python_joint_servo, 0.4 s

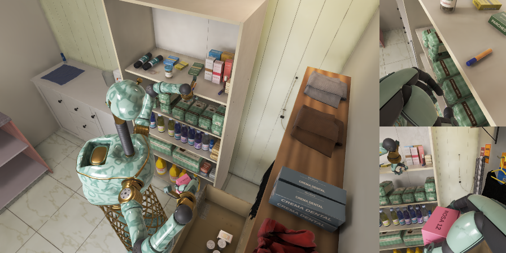R joints 110 72 117 96 -36 -87 29, 294 -169 1314, -43 62 -65, 82 57 0, 44, tips 12 11 105, 17 67 105, 3 67 105. L joints 162 51 47 94 95 116 8, 367 373 1289, 67 32 -67, 72 -50 49, 14, tips 14 -21 91, 14 -58 91, 5 -37 62. Torso joints 791. Camera 299 -619 2098, 3 69 -72, 100 -4 1
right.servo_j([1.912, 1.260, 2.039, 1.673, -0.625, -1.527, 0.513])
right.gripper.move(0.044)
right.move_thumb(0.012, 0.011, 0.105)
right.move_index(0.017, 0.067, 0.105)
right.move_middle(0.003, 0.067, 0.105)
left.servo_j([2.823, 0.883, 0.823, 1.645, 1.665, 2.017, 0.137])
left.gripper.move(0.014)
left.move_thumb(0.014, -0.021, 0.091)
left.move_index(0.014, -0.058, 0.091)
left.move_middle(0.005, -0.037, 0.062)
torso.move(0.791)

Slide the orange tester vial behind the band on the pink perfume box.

right.gripper.move(0.029)
right.move_thumb(0.015, 0.036, 0.100)
right.move_index(0.017, 0.051, 0.102)
right.move_middle(0.004, 0.059, 0.103)
left.servo_j([2.812, 0.649, 0.483, 1.431, 1.551, 2.014, -0.129])
left.move_thumb(0.015, -0.021, 0.090)
left.move_middle(0.005, -0.037, 0.063)
